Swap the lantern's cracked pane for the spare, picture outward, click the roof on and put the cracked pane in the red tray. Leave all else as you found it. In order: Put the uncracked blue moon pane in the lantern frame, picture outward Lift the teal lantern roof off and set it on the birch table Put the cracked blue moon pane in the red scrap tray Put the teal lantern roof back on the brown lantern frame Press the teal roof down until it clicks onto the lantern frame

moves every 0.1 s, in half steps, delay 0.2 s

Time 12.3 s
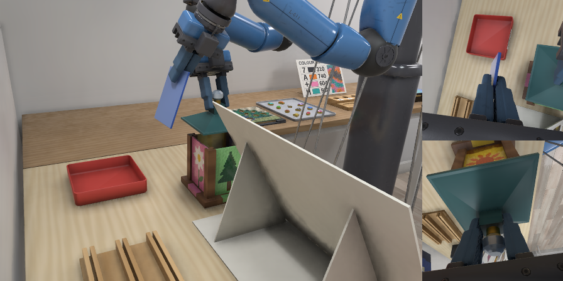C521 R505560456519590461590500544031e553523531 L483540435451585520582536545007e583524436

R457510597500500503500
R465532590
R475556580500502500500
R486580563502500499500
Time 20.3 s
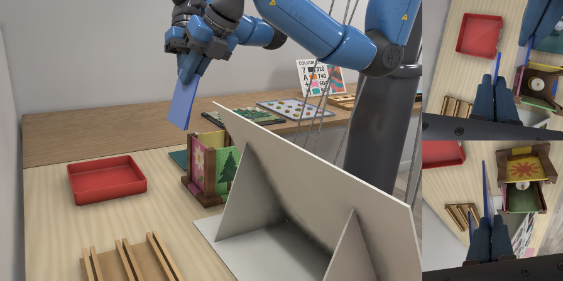C521 R485549460503589454588519543007e546522529 L490543440456587524584529547007e588525438

R388500483495498519500 L587526553512506477500
R390500476495498519500 L575524547511506478500
R399498474497498518500 L553516534509504485500
R411498477498498517500 L534508519505504491500
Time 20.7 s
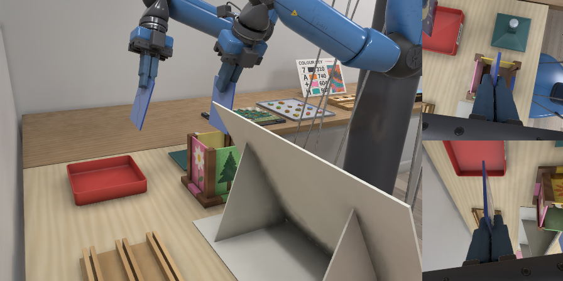C521 R460550459491587451583533544007e533517525 L511549452472589535588510546007e601525439

R435498483499498514500 L518504509
R461498490499500508500
R483498495
R496498498500500503500
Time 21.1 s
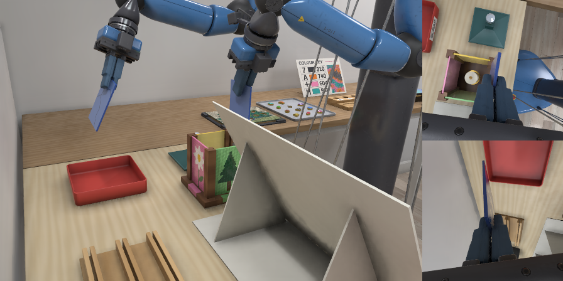C521 R441550454483585450578543545007e522511520 L519551457480590539590501544007e606524440

hold
hold
hold
hold
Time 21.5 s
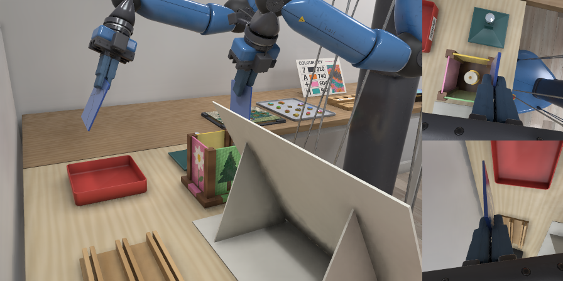C521 R439550454481584450577545545007e521510519 L519551457480590539590501544007e606524440

L500508500
L500516500502500499500
L501516502
L501514502
L500512500
